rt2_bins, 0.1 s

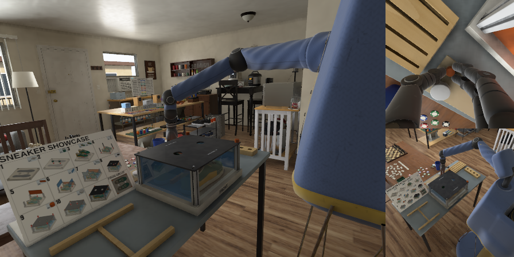R 932 -211 29, -1 2 -100, -62 78 2, 12, tips 0 -19 177, 15 15 179, -15 15 178. Base. Camera 54 610 476, 64 -74 -23, -76 -65 -4

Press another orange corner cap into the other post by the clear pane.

0 128 128 128 128 128 128 255 128 136 125 128 123 126 128 123 126 128 128 128
